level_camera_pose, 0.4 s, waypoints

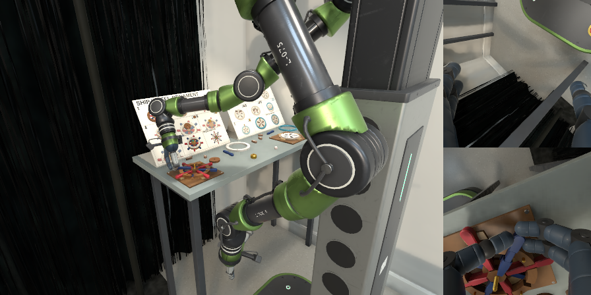R -201 405 859, 2 100 4, -43 -2 90, 5, tips 0 -12 129, 12 6 130, -12 12 132. L 36 608 631, 22 72 66, -41 68 -61, 126, tips 0 75 145, 12 -74 147, -12 -74 147. Base. Camera 1225, -1 35 94, 100 4 0
R450601465502600504457498590005t500500500i500500500m500500500 L509652408522572566459568439126t500500500i500500500m500500500 B500500500

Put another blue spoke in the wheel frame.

R450603465502600505457497590001t500502499m500497498
